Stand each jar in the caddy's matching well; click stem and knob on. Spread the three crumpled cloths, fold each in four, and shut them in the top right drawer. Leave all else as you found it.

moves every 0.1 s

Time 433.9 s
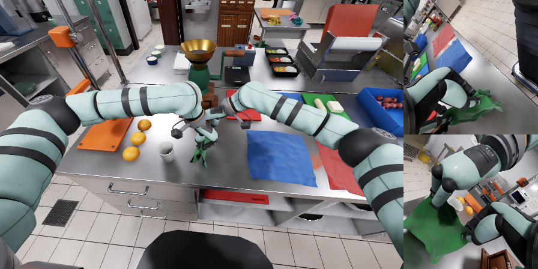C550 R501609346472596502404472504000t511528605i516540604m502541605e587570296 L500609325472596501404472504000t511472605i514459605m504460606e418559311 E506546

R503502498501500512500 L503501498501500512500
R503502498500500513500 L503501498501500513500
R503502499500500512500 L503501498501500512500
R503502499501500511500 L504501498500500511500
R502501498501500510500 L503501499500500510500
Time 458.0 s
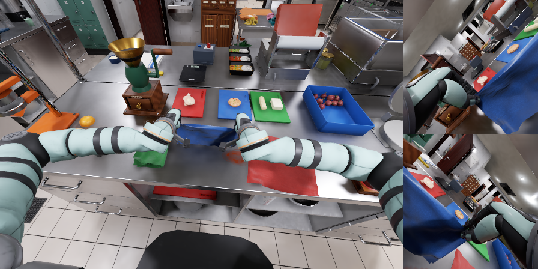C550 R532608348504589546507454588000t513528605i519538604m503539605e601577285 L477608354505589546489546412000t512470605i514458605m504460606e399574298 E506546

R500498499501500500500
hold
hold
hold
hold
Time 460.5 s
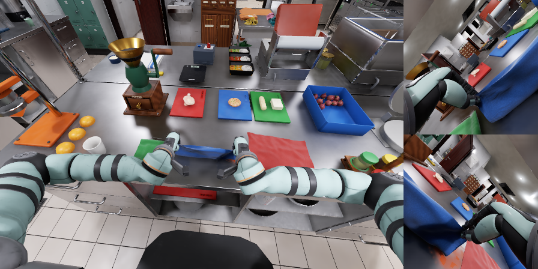C550 R531622334504588547507453588000t513528605i519538604m503539605e601588278 L476622339506588546490547412000t512470605i514458605m504460606e397585291 E506546

R499511487 L500512487e500509494
R499512487 L499512487e500509493
R499512487 L499512487e500508493
R499511487 L499512487e500508493
R499511486 L499511487e500508493
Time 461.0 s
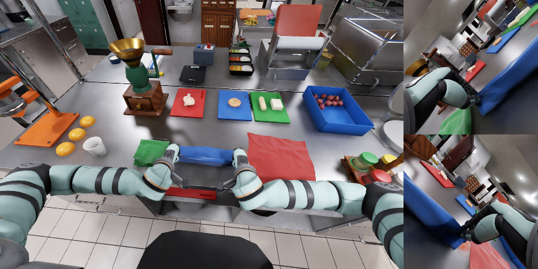C550 R531630327504588547507453588000t513528605i519538604m503539605e601593275 L475630332506588546490547412000t512470605i514458605m504460606e396590287 E506546

R499511486 L499511486e500508493
R499510487 L499509487e500508494
R500507489 L500507488e500507495
R500504492 L500505491
R500502495 L500502495
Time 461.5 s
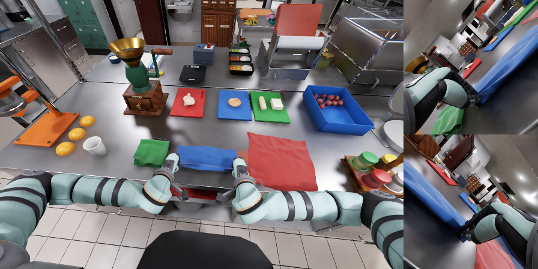C550 R530635321504588547507453588000t513528605i519538604m503539605e601597271 L475635326506588546490547412000t512470605i514458605m504460606e396594283 E506546

R500501497
R500499498
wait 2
Ri497491496
Rt501514495i498496498m500500498 Lt501488496i503507497m499501498
Rt500502498i500509501m500510500 Lt501499499i502497500m499490500
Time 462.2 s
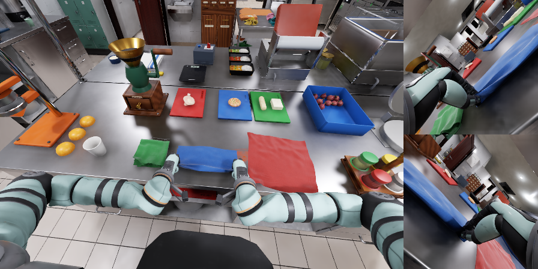C550 R530635320504588547507453588000t512528605i518539604m503540605e600598271 L475635326506588546490547412000t513470605i516457606m504459606e396594283 E506546

Rt501495499i501519502m500516500 Lt500507500i502487500m499484500
Rt501493500i500518500m500516500 Lt499509500i501486500m500484500
Rt500492501m500510500 Lt499509500i501488499m500491499
Ri499504499m500504500 Lt500504500i501495500m500497500
Rt500499500 Li500499500
Ri500499500
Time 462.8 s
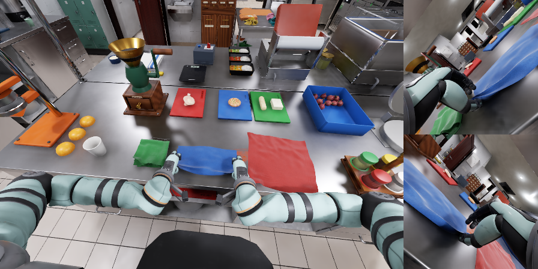C550 R530635320504588547507453588022t513522604i518557605m503557605e600598271 L475636326506588546490547412022t513478604i518443605m503444605e396594283 E506546

hold
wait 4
R500495498498500500500t500493500i500506500m500506500 L500495498499500500500t500505500i500495500m500494500
R500490498496500500500t500488500i500512500m500511500 L499491497497500500500t500511500i500489500m500489500
R500484497493500501500t500487500i500513500m500512500 L499484497494500501500t500513500i500487500m500487500
R500478497491498501500 L500478496491501502500
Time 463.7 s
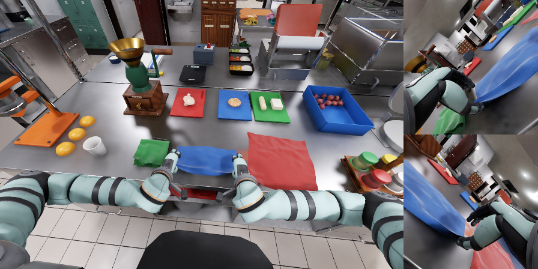C550 R530632320503591541508459591041t513513604i518567605m503567605e601597271 L474632325505591542490542410040t513487604i518434605m503434606e395593284 E506546

R499480502491493499500m500504500e508478512 L502479496491507503500e495479512
R497485507491488498500 L505483498492512503500e493471515
R496489510492485498500 L507489500493515503500e494471514
R496492512494483499500 L508493501495516503500e494473512
R496493512495483499500 L508493501495516503500
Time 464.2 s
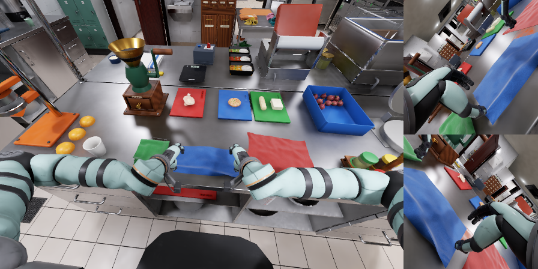C550 R528625323499596527485473595050t513508604i518570605m503570605e606582278 L477625324507596527468528410050t513492604i518429605m503430605e392579290 E506546

R496493511495483498500 L508493501495516502500
R496494511495483498500 L508494501495517502500
R496494512495483499500 L508494500495517503500
R496494513494483499500 L508494501495516503500
R496494512494483499500 L508494501495516502500
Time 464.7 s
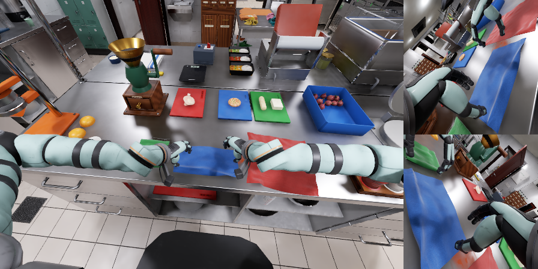C550 R526623330495599516455484588050t513508604i518570605m503570605e609567283 L482623325508598516440517422050t513492604i518429605m503430605e391567295 E506546

R496494512495484499500e496473510 L508494501495516502500
R495494512495483498500 L509494501495517503500
R493495510496483498500 L510496500496517503500
R490498510497483499500 L511498500497517502500
R487501509498482499500 L512500500498517502500e512483512
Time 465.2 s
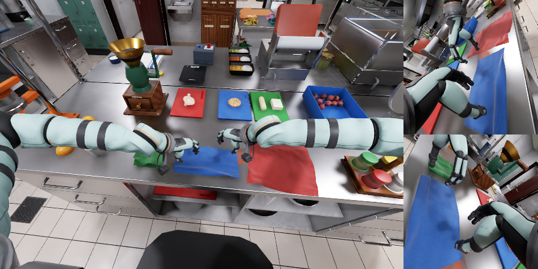C550 R522621336495600506429492570050t513508604i518570605m503570605e604555289 L487621325507600505418508444050t513492604i518429605m503430605e395557299 E506546

R485502508499482498500 L512502500499517502500e516484513
R485503508499483498500 L512503500500517502500
R485503508499483498500 L513503499500517502500
R485503508500482498500 L513503499500517502500
R484503508500482498500 L513503500499517502500
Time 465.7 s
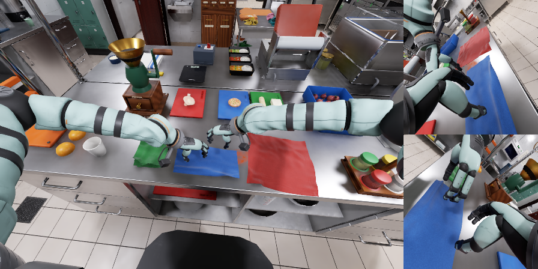C550 R514624342497600502410496543050t513508604i518570605m503570605e593550296 L494624325504600502404505473050t513492604i518429605m503430605e405549306 E506546

R484503507499482498500 L513503500499517503500
R485502507499483498500 L513502500500517502500
R487502506500484499500 L512502499500516502500
R488502504500486499500 L510502499500514502500
R491501502500491499500 L507501498500510501500
